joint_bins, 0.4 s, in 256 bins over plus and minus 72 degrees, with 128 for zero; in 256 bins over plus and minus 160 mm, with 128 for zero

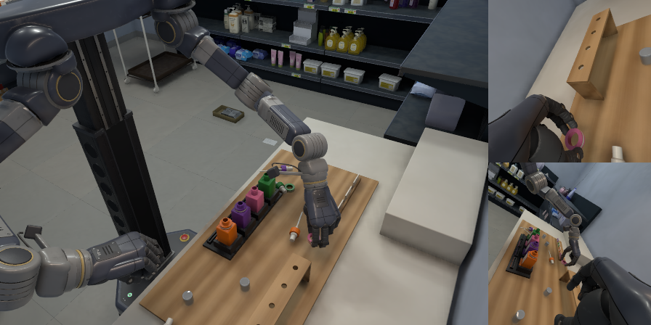R joints 80 73 -83 72 129 -81 -84, 460 -356 229, 12 32 -94, 32 88 34, 25, tips 15 19 125, 15 74 126, 6 44 74, -10 40 66, -22 39 59. L joints 6 56 -55 42 56 -49 -23, 652 6 63, 1 1 -100, -70 71 0, 25, tips 15 -26 124, 24 -67 125, 6 -66 125, -10 -40 61, -21 -39 55. Torso joints 684. Base. Camera 859 -578 803, -45 63 -63, 84 55 -5

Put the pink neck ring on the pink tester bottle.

128 128 128 128 128 128 128 65 128 128 128 128 128 128 128 128 128 128 128 128 128 128 128 150 118 122 175 120 105 137 28 128 128 128 128 128 128 128 128 128 128 127 125 127 127 127 127 128 128 128
